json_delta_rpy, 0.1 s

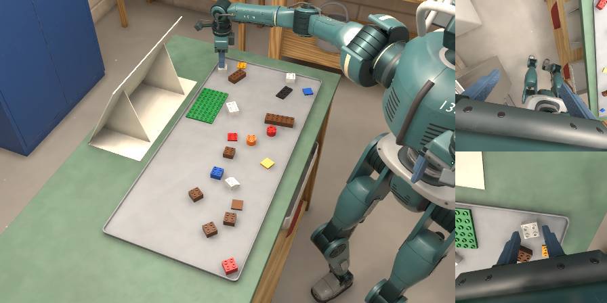R 140 -779 52, 0 0 -100, -59 -81 0, 41. L 296 192 404, 0 0 -100, 0 -100 0, 110. Base. Camera 908 391 1089, -38 -56 -74, -83 56 0

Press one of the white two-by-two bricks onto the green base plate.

{"right": {"position": {"x": -0.3, "y": 0.7, "z": -6.7}}}
